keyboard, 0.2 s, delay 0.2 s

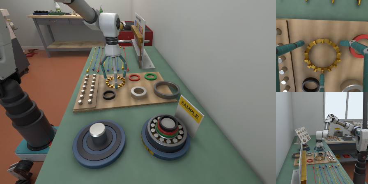R -120 389 637, -1 100 0, 95 1 -31, 124, tips 0 -63 199, 55 31 199, -69 40 200. Base. Camera 1270, 2 60 80, 100 -3 0

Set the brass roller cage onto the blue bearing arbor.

> x1
